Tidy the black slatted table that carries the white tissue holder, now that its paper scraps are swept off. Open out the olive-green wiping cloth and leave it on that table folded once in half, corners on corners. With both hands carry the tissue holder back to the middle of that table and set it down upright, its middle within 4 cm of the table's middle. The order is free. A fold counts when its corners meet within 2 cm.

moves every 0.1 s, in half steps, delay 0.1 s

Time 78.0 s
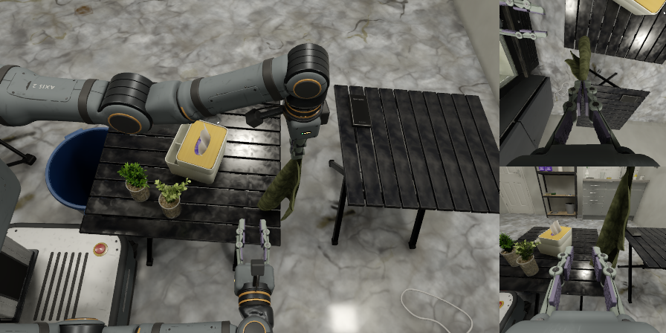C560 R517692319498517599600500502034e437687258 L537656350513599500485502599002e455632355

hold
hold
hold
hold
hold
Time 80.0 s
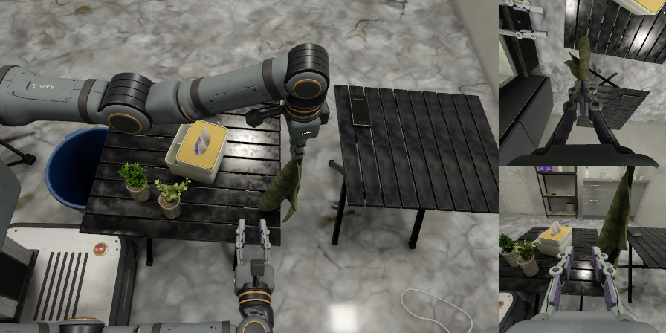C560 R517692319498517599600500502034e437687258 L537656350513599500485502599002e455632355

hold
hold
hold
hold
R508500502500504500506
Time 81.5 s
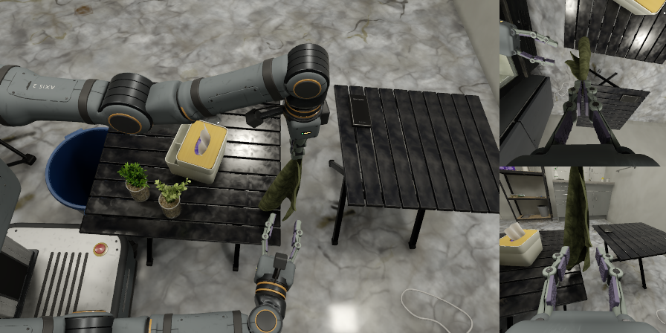C560 R536696323524514596597500476048e442681260 L537656350513599500485502599002e455632355

hold
hold
hold
hold
R499496506
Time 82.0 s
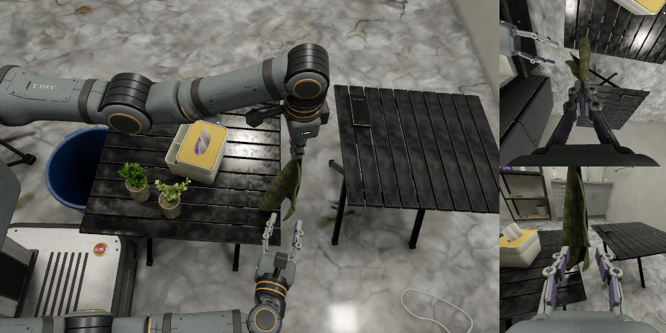C560 R537696323525515596597500475048e441681261 L537656350513599500485502599002e455632355

R503496517
R508496533
R514498545
R515496552498502499500
R515496552498504499500
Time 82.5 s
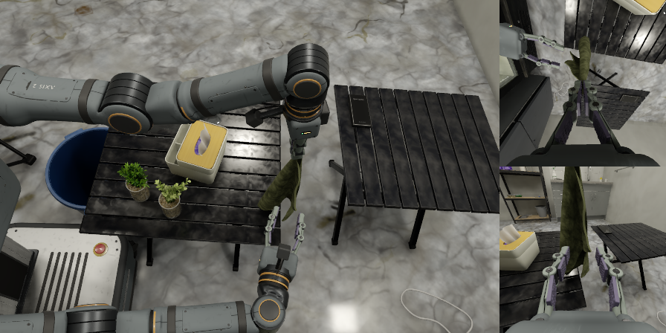C560 R539696330525514596597500475048e445675264 L537656350513599500485502599002e455632355

R510496543
R505496531 L496498500
R501496516500502500500
hold
R497496501
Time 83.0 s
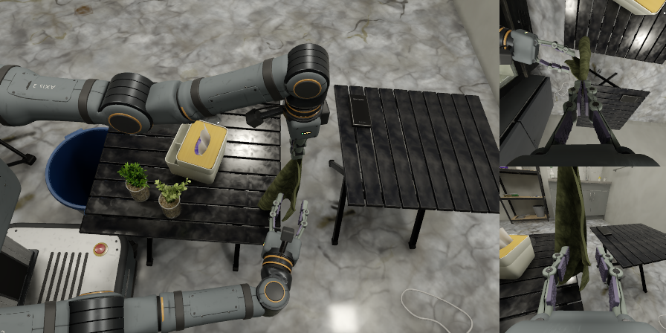C560 R541696336526515595596500474048e448669267 L537656350513599500485502599002e455632355

R496498500500502500460
R494496499500500500460
R494496499500500500460
R494496499500500500461
hold
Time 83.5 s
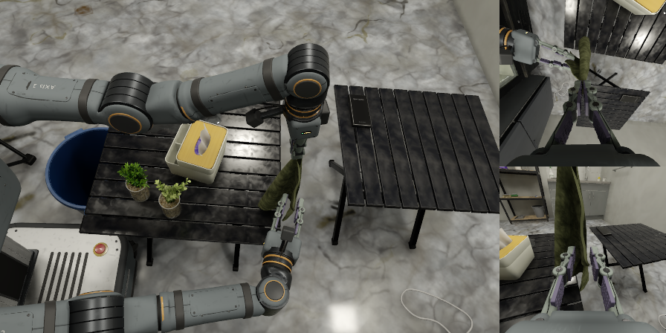C560 R541696337526515595596500473013e448669267 L537656350513599500485502599002e455632355

hold
hold
hold
hold
hold
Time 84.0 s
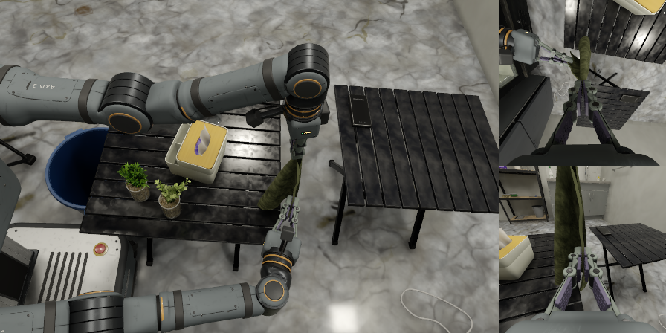C560 R541696337527515595596500473003e447670267 L537656350513599500485502599002e455632355

hold
hold
R492494498
hold
hold
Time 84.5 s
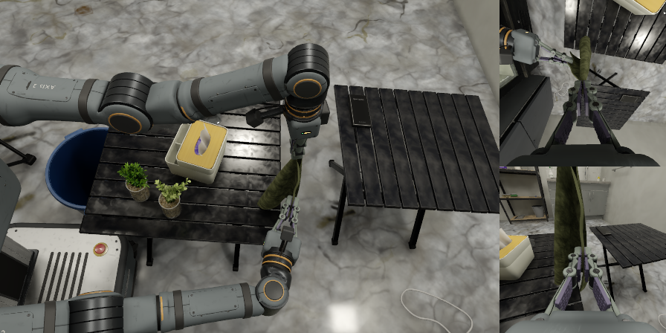C560 R541696336527515595596500473003e447671267 L537656350513599500485502599002e455632355

hold
hold
hold
hold
hold
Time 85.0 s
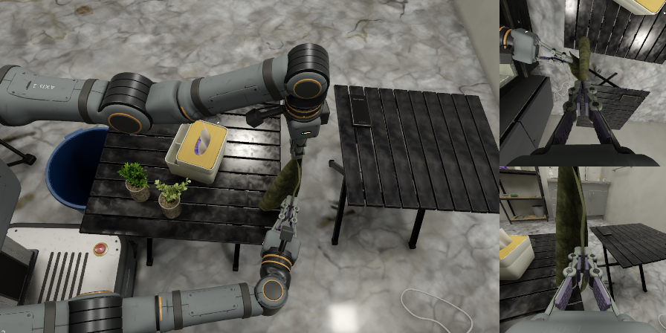C560 R541696336527515595596500473003e447671267 L537656350513599500485502599002e455632355

hold
hold
hold
hold
hold
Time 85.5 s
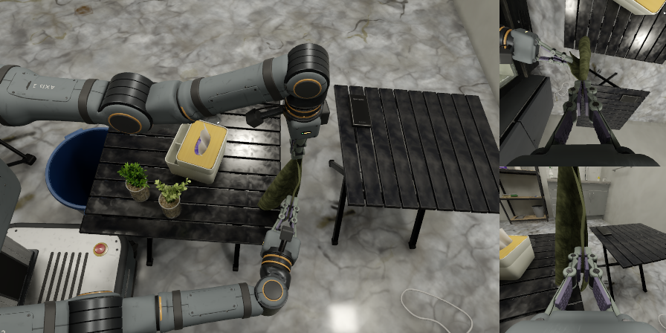C560 R541696336527515595596500473003e447671267 L537656350513599500485502599002e455632355

hold
hold
hold
hold
R495490497 L496500505497494501500
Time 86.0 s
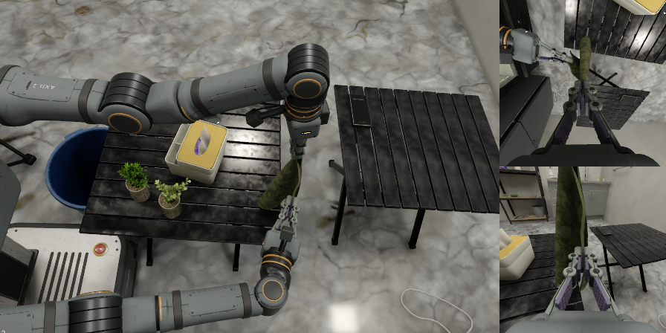C560 R541696336527515595596500473003e447671267 L537656350513599500485502599002e455632355

R493484496498498499500 L495502511494486504500
R491474496496496500500 L496506522486474506500
R489466495496494500500 L496510531480462508500
R487460494495494502500 L496514540475452510500
R486458493495494502500 L494514544473446509500
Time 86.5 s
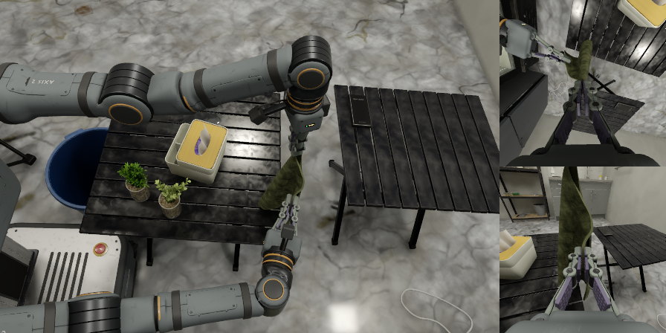C560 R540692336524517595597499475003e446673267 L537658354508599492466510593002e455628359

R486454493495492502500 L495514547471442508500
R486454493495492502500 L493514546470442507500
R486452493493492501500 L496516545469442509500
R486452493493492501500 L496516545468442511500
R486452493493492501500 L497516543469442514500
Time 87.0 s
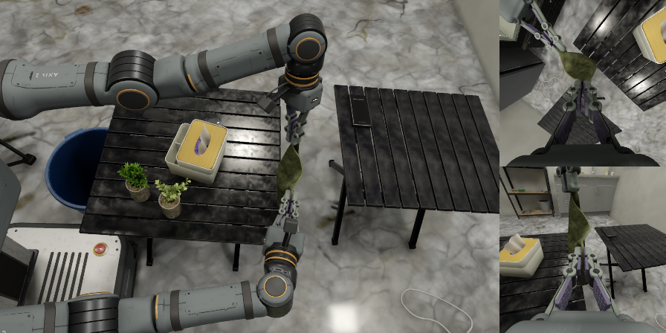C560 R537683334520522596598499480003e446673267 L537662364509596474430524568002e454631369

R486454493495492502500 L496514545469442514500
R487454491495492502500 L497514543469442514500
R487454491495492502500 L496514545469444514500
R488456492493492501500 L497514543471446515500
R488458492 L497514538471450513500
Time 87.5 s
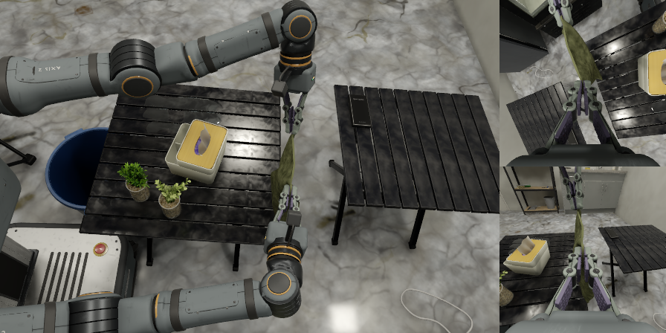C560 R535674333514527595599500485003e447670266 L537665373513590458408526528002e453634378

R490466493496494500500 L497510530477460511500
R492474494 L496506522485470508500
L496502513491482505500
hold
hold
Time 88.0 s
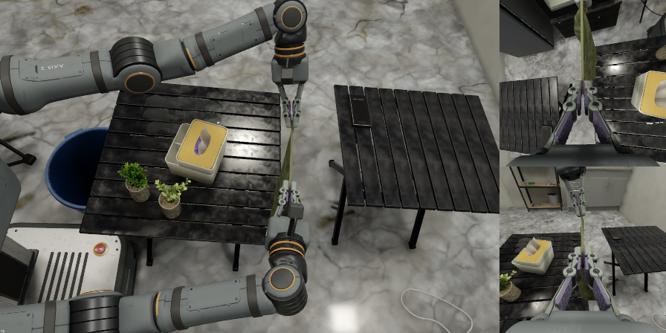C560 R534669333512529595599500488003e448668266 L537667378517585450403523505002e451638383

hold
R497498492500500500500
hold
hold
hold
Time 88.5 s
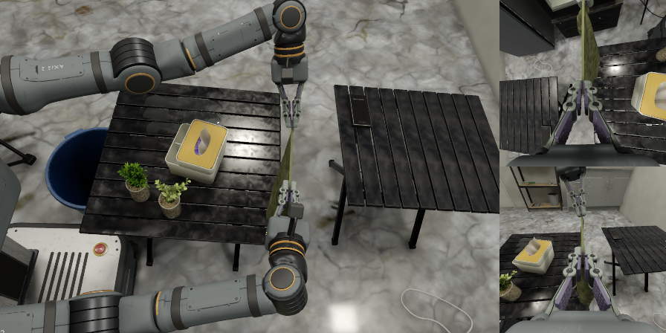C560 R534669333511529595599500488003e448668266 L537667378518584449403523504002e451638383

hold
hold
hold
hold
hold
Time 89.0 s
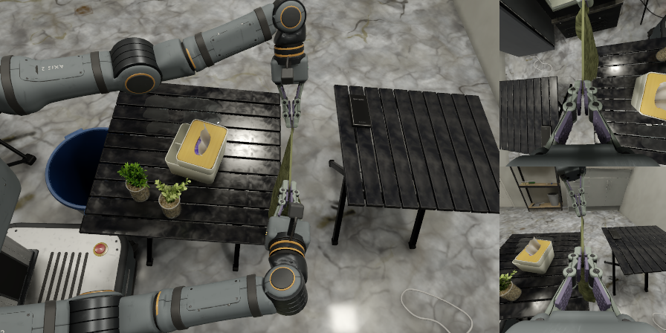C560 R534669333511529595599500488003e448668266 L537667378518584449403523504002e451638383

hold
hold
hold
hold
hold
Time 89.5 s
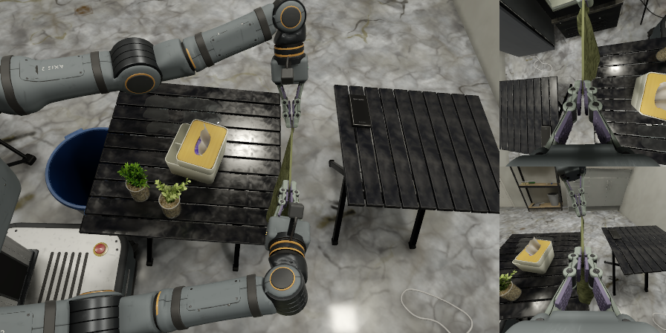C560 R534669333511529595599500488003e448668266 L537667378518584449403523504002e451638383

hold
hold
hold
hold
hold
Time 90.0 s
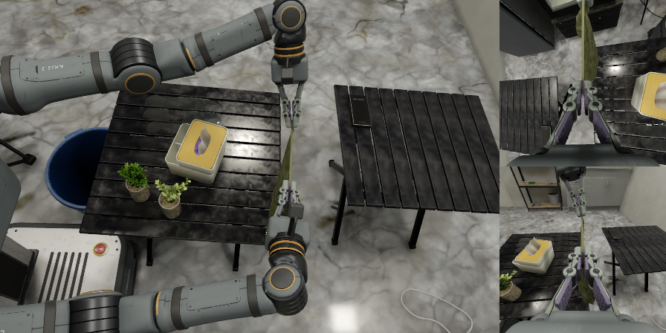C560 R534669333511529595599500488003e448668266 L537667378518584449403523504002e451638383

hold
hold
hold
hold
hold
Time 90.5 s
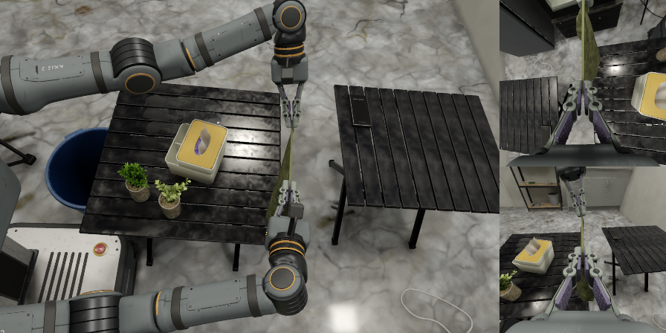C560 R534669333511529595599500488003e448668266 L537667378518584449403523504002e451638383

hold
hold
hold
hold
hold
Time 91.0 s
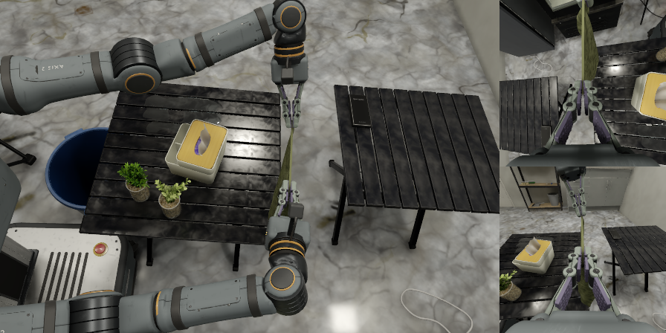C560 R534669333511529595599500488003e448668266 L537667378518584449403523504002e451638383

hold
hold
hold
hold
hold
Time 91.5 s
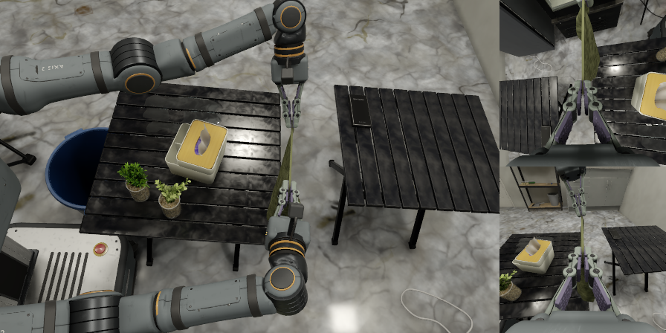C560 R534669333511529595599500488003e448668266 L537667378518584449403523504002e451638383

hold
L494500504
R492506494503500499500 L489508504504502502500
R484518497505500498500 L482518505503504504500
R470538498509500500500 L467536504501506507500
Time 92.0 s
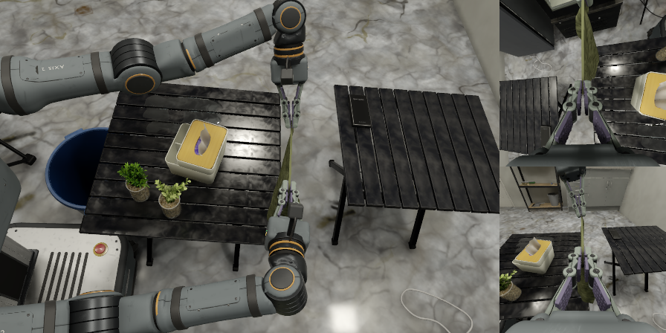C560 R533670333511529595599500488003e448669267 L537668378516585449403522505002e451639383

R453554500512500499500 L453550506499504506500
R439564501512500499500 L438562508497500501500
R429566503512500497500 L427566509494498495500
R425568503510498498500 L420570508
R421572502510498498500 L418572509
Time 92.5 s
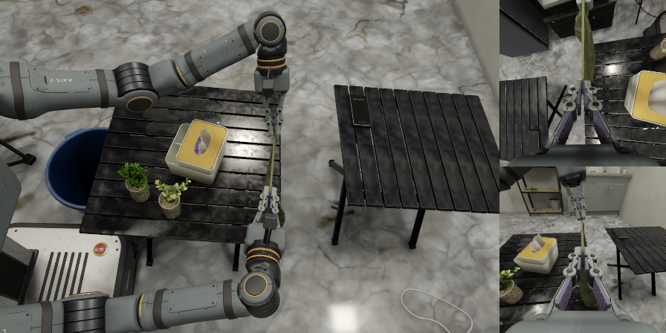C560 R522683335513522597599500487003e436686269 L525680379517583447403523504002e443664389

R424578501511490501500 L421576506502502501500
R427580500513482502500 L425578508505504504500
R431582500512476503500 L428580507507506508500
R433584501512476503500 L429582508506506510500
R437582501510476503500 L434580508505506509500
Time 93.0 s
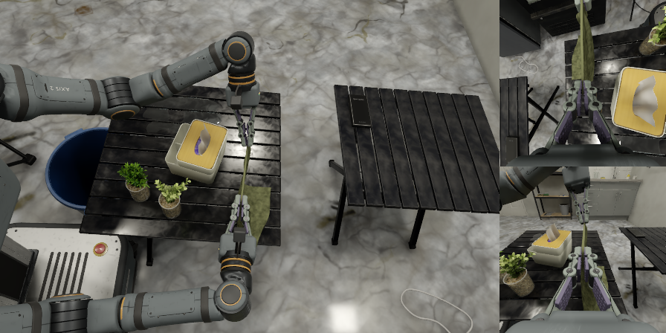C560 R508699336502515599600502498003e426694269 L510696380514584448402520507002e429680395

R440576500510480503500 L438576508
R452562499508484502500 L450560507
R463546498506488501500 L462544506
R478528496 L476524504
L488512503
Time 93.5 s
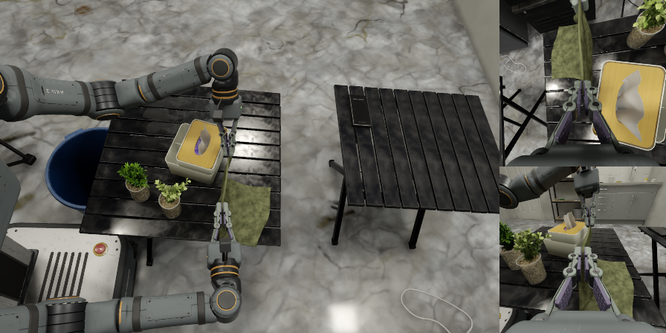C560 R499712337491509599600503509003e424696268 L501708380511585448402518508002e419687399

R494504495502498501500
hold
L498498504
hold
hold
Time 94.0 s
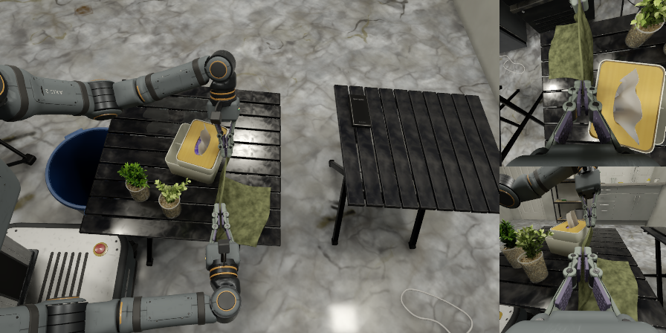C560 R498712337490509599599503510003e424696268 L500709380511585448402517508002e418687399

hold
hold
hold
hold
hold
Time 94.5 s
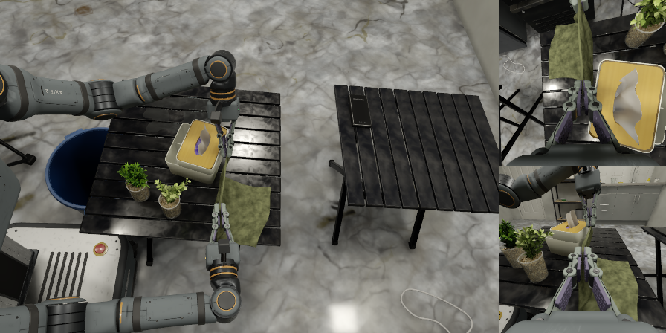C560 R498712337490509599599503510003e424696268 L500709380511585448402517508002e418687399

hold
hold
R505492494498502499500 L505488503
R512482493496504498500 L513478502
R526466493492508498500 L527460500
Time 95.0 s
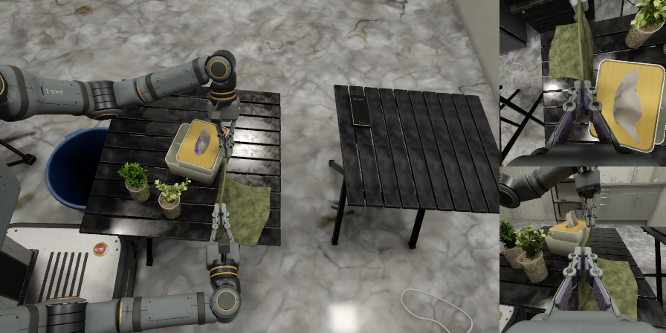C560 R499711337491510599600503509003e424696268 L501708381511585448402517508002e419687399

R535452493489510499500 L537446498
R546440493485514499500 L548430497502498496500
R553432492483516498500 L553420497501496494500
R555428491481518497500 L558416495500496491500
R557426492479520497500 L558416495498494490500
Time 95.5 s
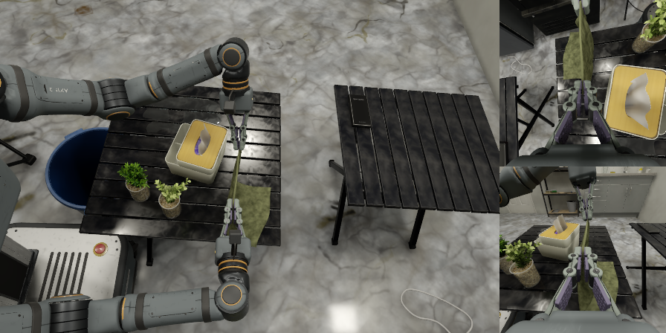C560 R508700336500521598600502500003e428693269 L511695380513584447402519507002e430679395

R557426492477520498500 L561418494498496490500
R560426491477518498500 L561420494498496490500
R558430491479514498500 L559424493
R555436491480508499500 L557430492499500497500
R551442491484504501500 L554436495504504506500
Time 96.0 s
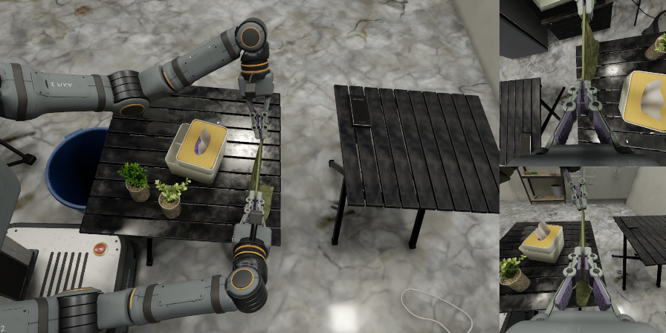C560 R520686335510536593599500489003e436684271 L523680379517582445403523504002e442666390

R546448493486502502500 L550444493507508512500
R541456493488502501500 L541450493510506512500
R535462493489502499500 L533456492511504505500
R528470493491502500500 L522464495
R519476494 L515474496506500496500
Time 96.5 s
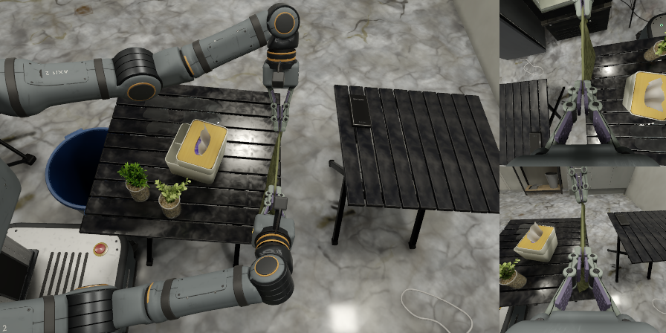C560 R529678334510544589599500489003e445672270 L532671378510585448402517508002e451642384

R511486496 L508484497
hold
hold
hold
hold
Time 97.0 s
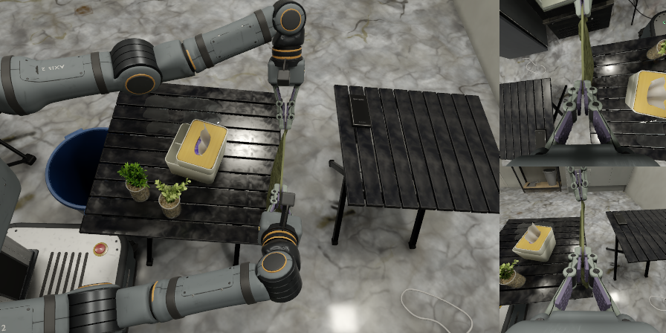C560 R531676334510545589599500488003e447670270 L534669378511585449402518508002e451638383

hold
hold
hold
hold
L494496499500498500500
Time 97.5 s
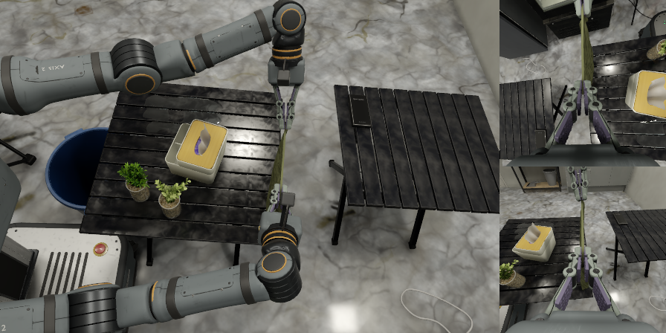C560 R531676334510545589599500488003e447670270 L534669378511585449402518508002e451638383

hold
hold
R497496496
L495498497
hold
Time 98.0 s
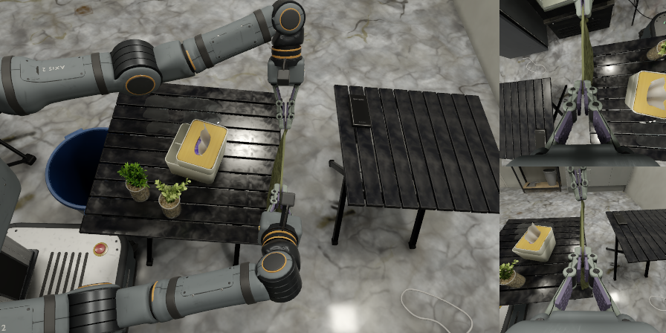C560 R531676334510545589599500488003e447670270 L534669378512585449402518508002e451639383

hold
hold
hold
hold
hold
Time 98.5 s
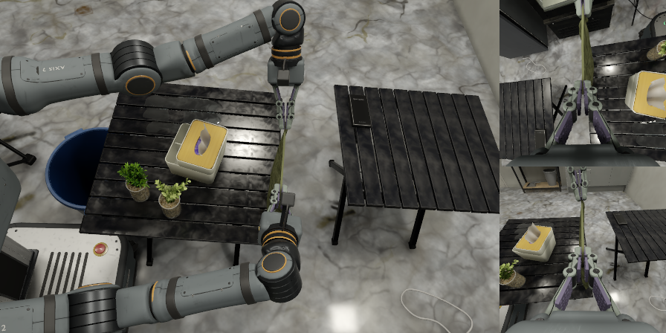C560 R531676334510545589599500488003e447670270 L534669378512585449402518508002e451639383

hold
hold
hold
hold
hold
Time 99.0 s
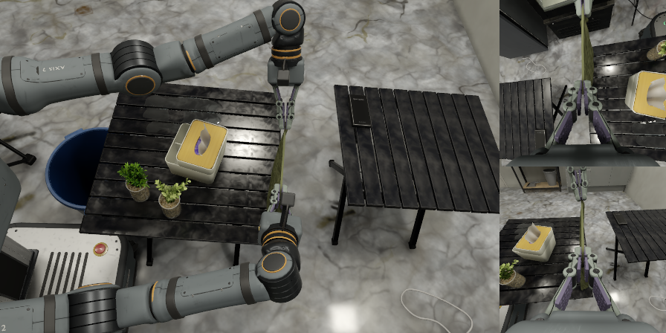C560 R531676334510545589599500488003e447670270 L534669378512585449402518508002e451639383

hold
hold
hold
hold
hold
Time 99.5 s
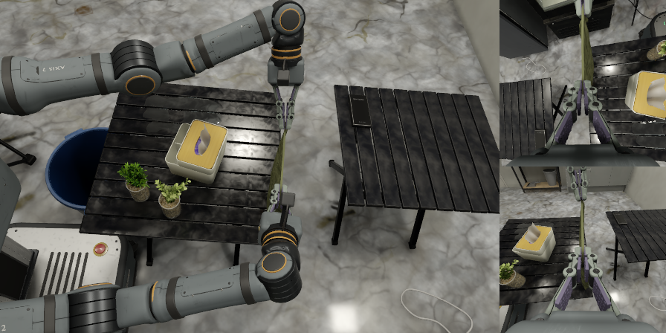C560 R531676334510545589599500488003e447670270 L534669378512585449402518508002e451639383

hold
hold
R495506497 L492506498
R487518498501500498500 L487516500500500500500
R476534499503500499500 L475534501497500501500
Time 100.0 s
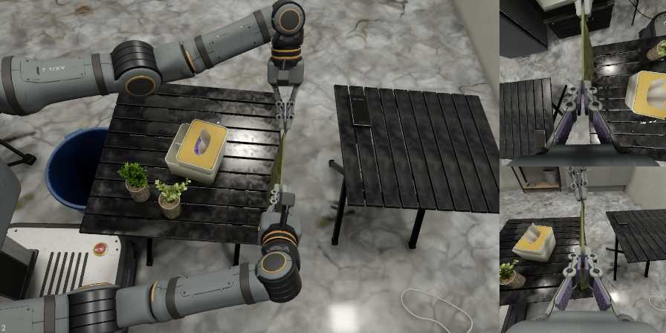C560 R530677334511545589599500488003e446671270 L533670378512585449402518508002e451642383

R464546500505500498500 L462546504494500499500
R451554500509500500500 L448556506494498495500
R441560502510500498500 L436560504495496488500
R437562502513496502500 L429562503
R437564502514490503500 L429562503
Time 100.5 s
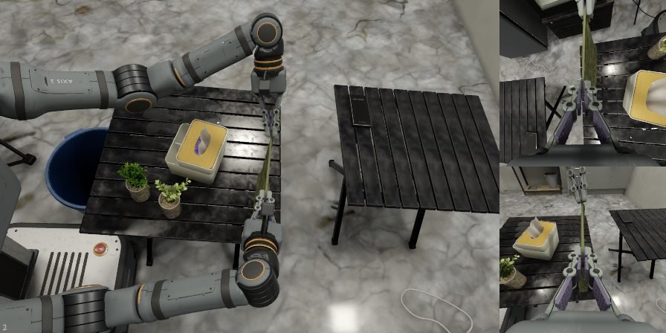C560 R521689335511540591599500488003e436684272 L524681379517583447403523505002e442666389

R439566501518484504500 L434564503501502503500
R442570501519482503500 L438566503504502506500
R444572501521482503500 L442568505505504509500
R446572500521484503500 L445568504505504509500
R449570500521488503500 L449566504503504508500
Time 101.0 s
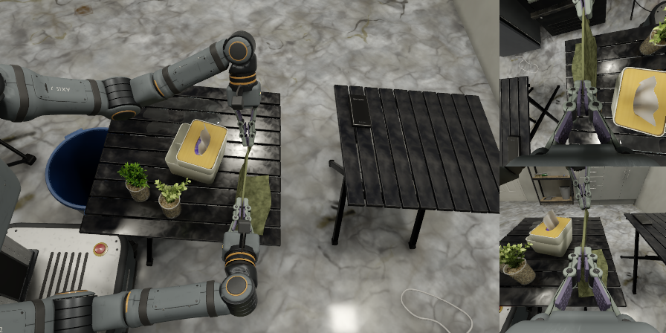C560 R509703336500528596600503499003e429692270 L512695379514585448402520507002e430680394

R453566500520490501500 L454562504
R462552499516492499500 L462550504
R474536498512494499500 L471534504501502503500
R486520497 L483518503
R493508496
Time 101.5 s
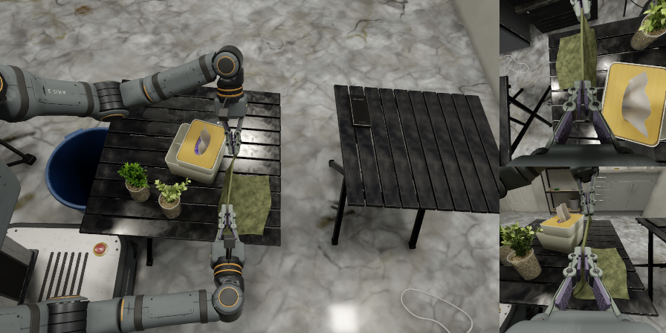C560 R502714337495518598600503505003e425695268 L504705380511585449402517508002e423685397

hold
hold
hold
hold
hold
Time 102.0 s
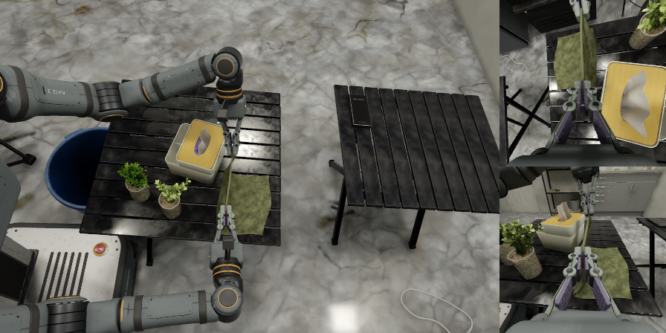C560 R502715337495517598600503505003e425695268 L504706380510585449402517508002e423685397

hold
hold
R504498495497504505500 L505502498
R512502495494508513500 L514506498
R523506494489514523500 L530516497
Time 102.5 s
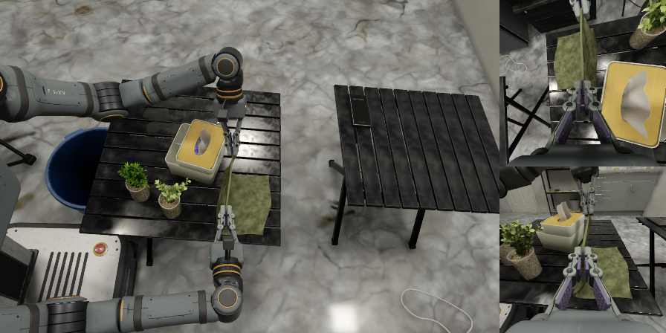C560 R502715336496519598600506503003e425695268 L505706380510585449402517509002e424685396

R533512492484520532500 L543522499
R540516491482526542500 L553530497
R545520491479532548500 L558534495
R545524491479536552500 L559540493
R546528492480538555500 L561544494
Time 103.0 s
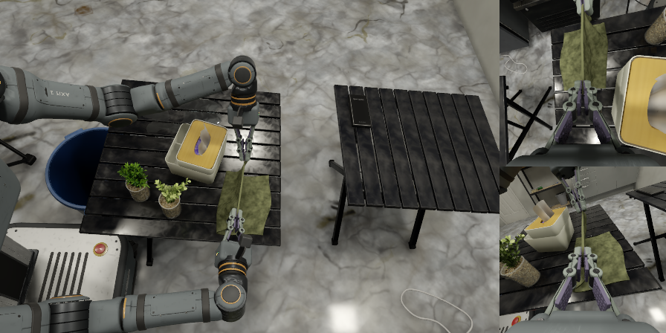C560 R510719335506532595593533483003e427694269 L516713379510585448402516509002e432681390

R546530493486534556500 L558548495
R544534492492530556500 L555552496503498499500
R539536492499526553500 L546554496505496498500
R533538492502522550500 L539554497506496496500
R529536492502520541500 L530550497508494493500
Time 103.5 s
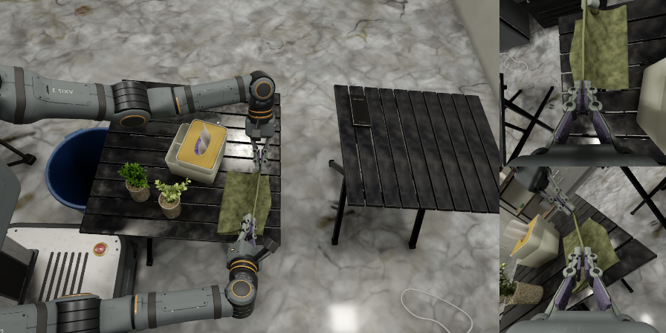C560 R519727335510540591568564464003e435687268 L527725378510585449402516508002e443669384

R522534491502516532500 L523544498509492491500
R515526492500514522500 L514534498509492491500
R510518494500512513500 L509524500
L504512502504496495500
hold
